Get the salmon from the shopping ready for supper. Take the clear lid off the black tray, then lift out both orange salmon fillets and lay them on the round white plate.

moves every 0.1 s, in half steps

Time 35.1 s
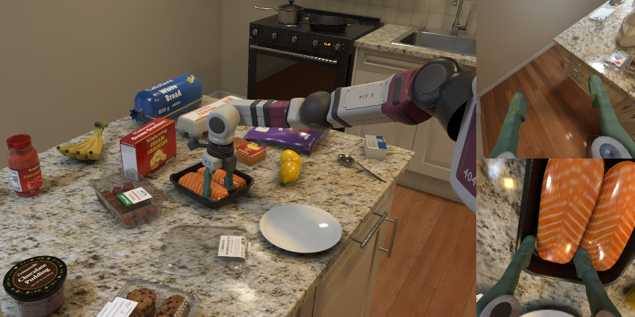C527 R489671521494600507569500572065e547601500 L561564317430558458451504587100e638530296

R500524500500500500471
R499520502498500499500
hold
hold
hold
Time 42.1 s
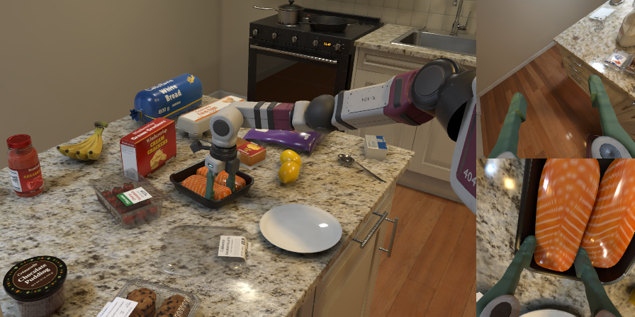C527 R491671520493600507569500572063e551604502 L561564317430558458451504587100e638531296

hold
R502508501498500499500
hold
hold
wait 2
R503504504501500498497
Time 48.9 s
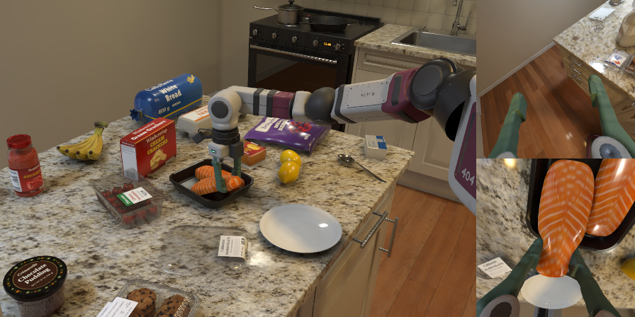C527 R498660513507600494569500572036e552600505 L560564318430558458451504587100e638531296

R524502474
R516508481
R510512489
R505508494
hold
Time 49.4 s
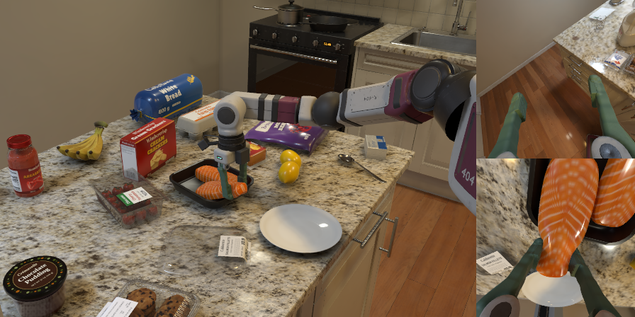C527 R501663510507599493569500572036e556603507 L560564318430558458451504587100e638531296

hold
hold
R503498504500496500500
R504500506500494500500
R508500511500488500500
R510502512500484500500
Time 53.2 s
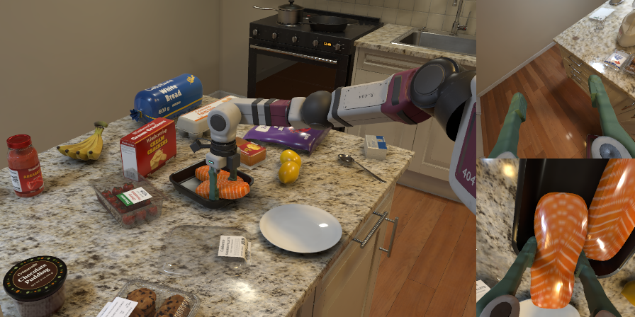C527 R493670520500600500567500575051e549601502 L560564318430558458451504587100e638531296

hold
hold
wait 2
R501498498500500500495
R500496500502500501500
R497486501504500504500
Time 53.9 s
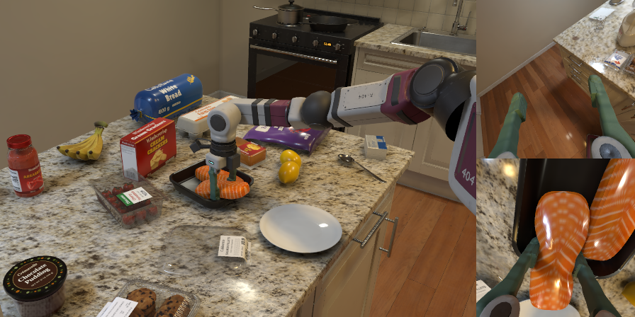C527 R493670519500600500567500575043e549601502 L560564318430558458451504587100e638531296

R497474501508500511500
R502460501512498515500
R506448496515496519500
R515446483516488522500
R524452465514480521500
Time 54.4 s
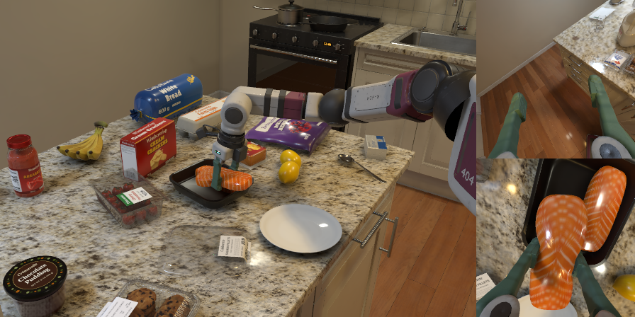C527 R494659518484598512563500577043e563603511 L560564318430558458451505587100e638531296

R538466447512470517500
R549480435508464515500
R555490431504462513500
R559494431504462511500
R560496434501462507500
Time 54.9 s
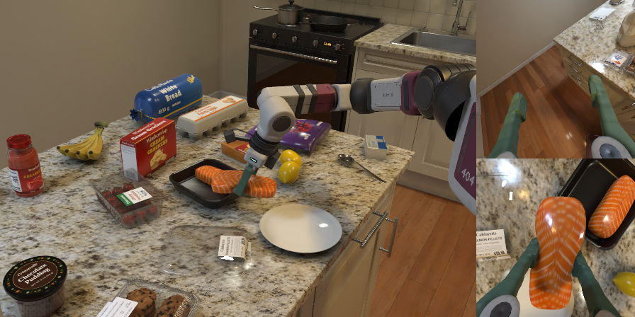C527 R508654502466593513536500593043e580598520 L560564317430558458451504587100e638531296

R561500437497464505500
R563504438496466504500
R565506439496468503500
R566506441496468503500
R565506443496470503500
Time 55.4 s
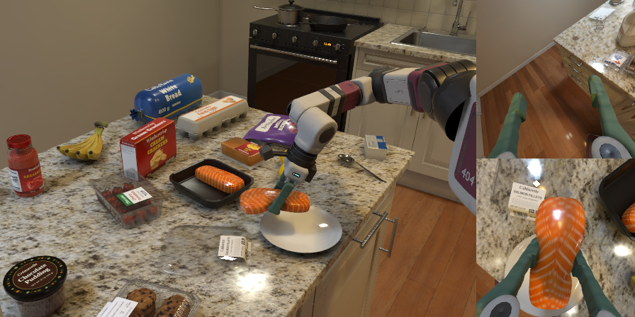C527 R525656485460592499505503600043e591592524 L560564318430558458451504587100e638531296

R562514449495472502500
R556526457494476499500
R542538474492486498500
R529546492493494496500
R516542499496498496500
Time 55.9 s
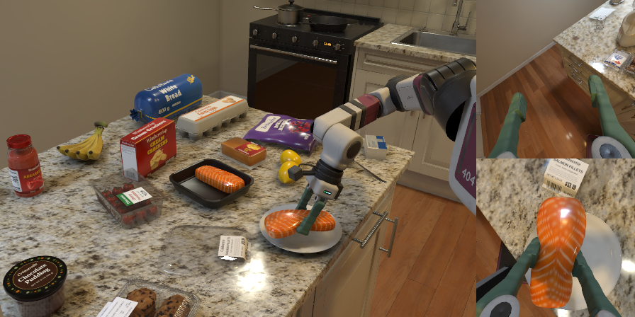C527 R539664476462592487488509599043e602599522 L560564317430558458451504587100e638531296

R509534500
R504526500499500497500
R503518499
R500508500
hold
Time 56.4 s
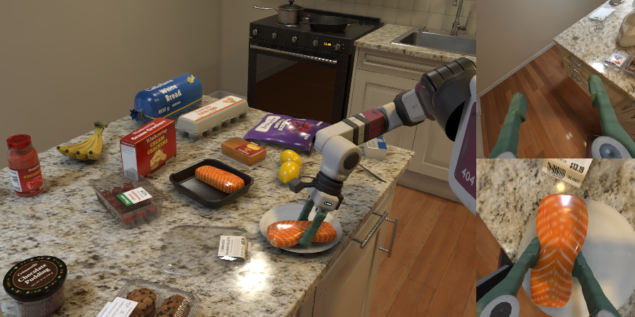C527 R540671476464592486488511599043e606606519 L560564317430558458451504587100e638531296

hold
hold
hold
R505498503
R511500505
R513500505
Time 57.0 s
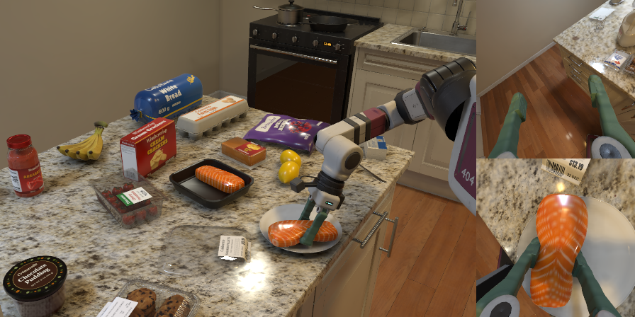C527 R541671477464592486488511599043e607605519 L560564317430558458451504587100e638531296

R512502504500500500529
hold
hold
hold
hold
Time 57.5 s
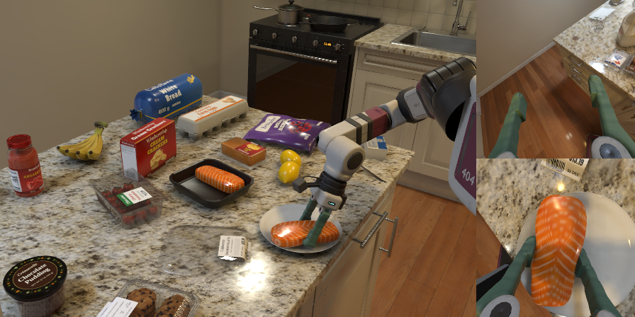C527 R542672477464592486488511599059e608604519 L560564318430558458451504587100e638531296

R503498499
hold
hold
hold
hold
R499480502
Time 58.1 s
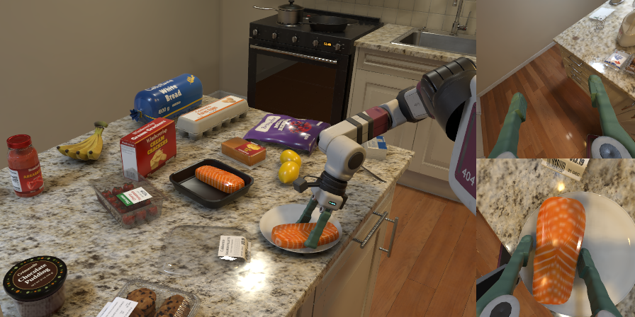C527 R543671477464592486488511599072e608604520 L560564317430558458451504587100e638531296

R501456503500500500524
R496438507502502501500
R485432517503508504500
R458448539504520509500
R432470564508530515500
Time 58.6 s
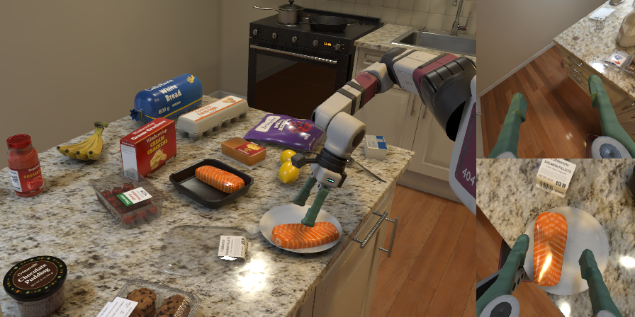C527 R538657482460591491495508600087e596580527 L560564317430558458451504587100e638531296

R417482575509534518500
R415486578508534520500
R416486581510534521500
R419488580511536519500
R423494582509538513500
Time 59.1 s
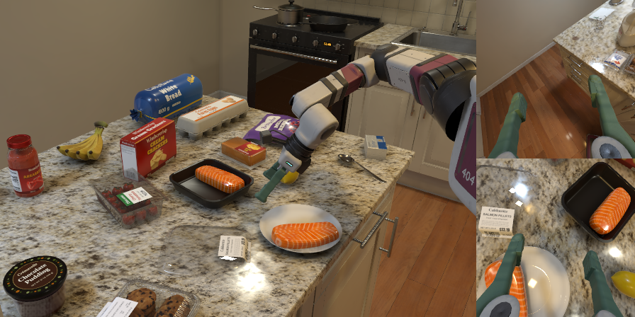C527 R518653501447584511523502597096e590581526 L560564318430558458451504587100e638531296

R426500584505538507500
R431510588501538498500
R436520591496538491500
R442524587493536487500
R449524579493532487500
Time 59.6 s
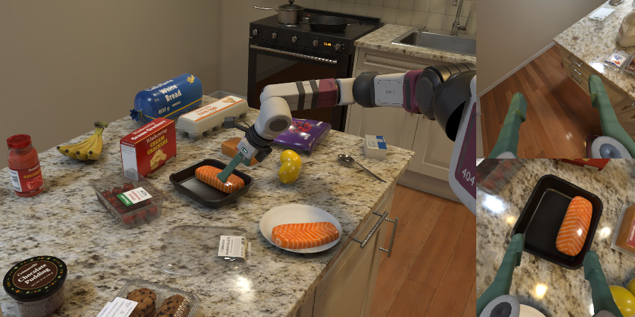C527 R498655527457585530558501581096e579596521 L560564318430558458451504587100e638531296

R463520560494526490500
R476516539496518494500
R488508519
hold
hold
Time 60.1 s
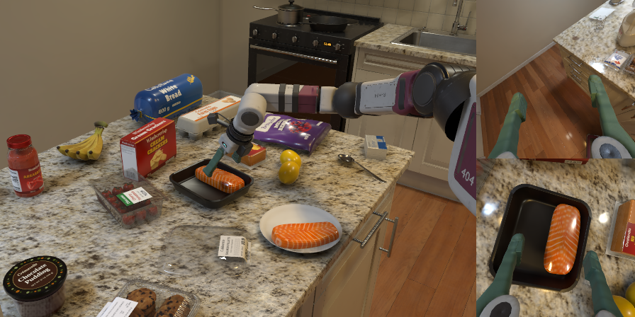C527 R492658537466588532569500573096e570600516 L560564317430558458451504587100e638531296

R501502498500502500500
hold
R500502500500500500500
hold
R500500500501500498500
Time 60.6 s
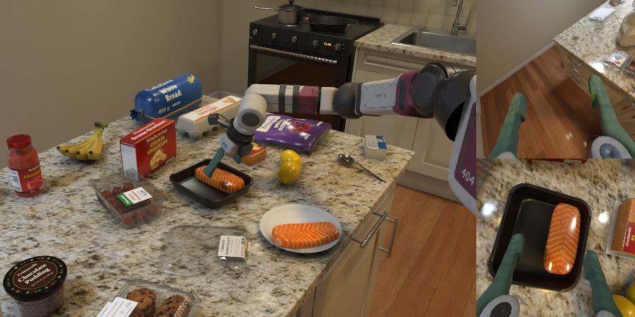C527 R492659537466588533569500572096e570601516 L560564317430558458451504587100e638531296

R494506504500500491500
R487516509502500483500
R479524514504502475500
R476530517505504469500
R478534511503502472500
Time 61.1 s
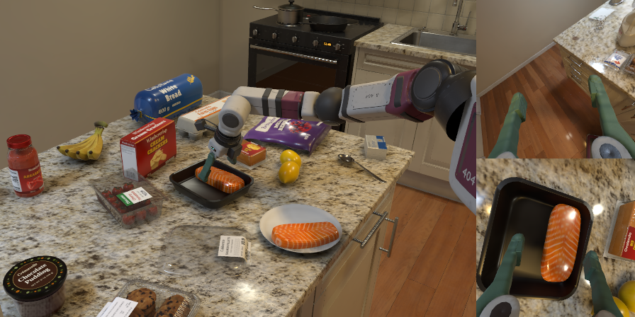C527 R488663540483592535569486571096e554601507 L560564318430558458451504587100e638531296

R487534504502500483500
R497532501502500492500
R502530501
R502522501e464468473
R501510498e482484486
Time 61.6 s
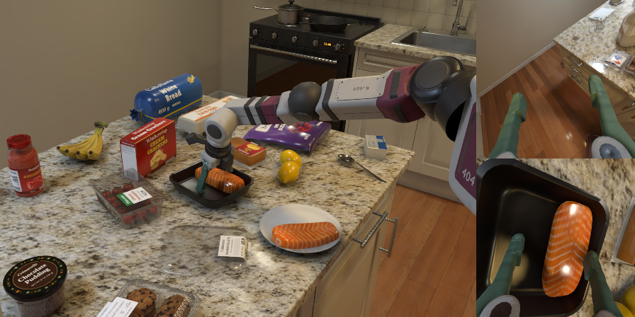C527 R487672540491593535568480571096e539593496 L561564317430558458451504587100e638531296

hold
hold
hold
R499504502
R498504504502500501500e519524512
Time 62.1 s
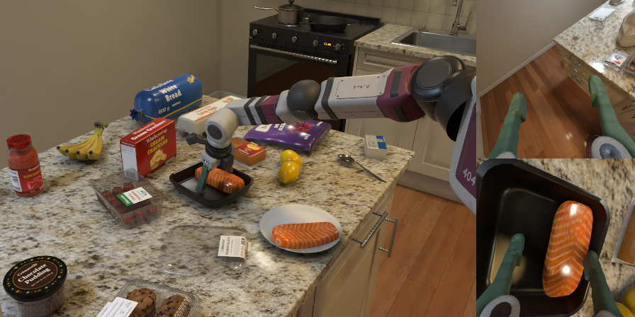C527 R486672540490593535568480571096e539593496 L561564317430558458451504587100e638531296

R500504504504500502500e537540519
R501506503504500504500e540540523
R501506503508498506500e537534519
R501506503511498510500
R501508503512498511500
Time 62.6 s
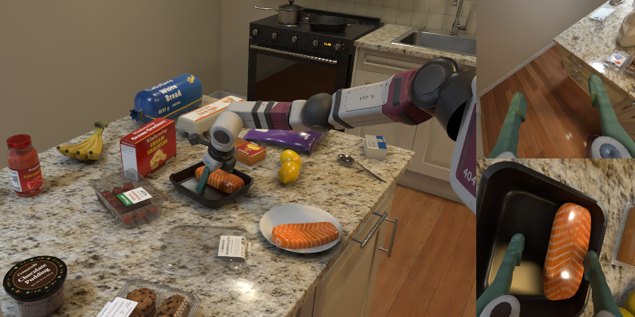C527 R486671540483590540568481571096e549602501 L561564317430558458451504587100e638531296

R501512503510498507500
R501518503505498503470
hold
hold
R503518504
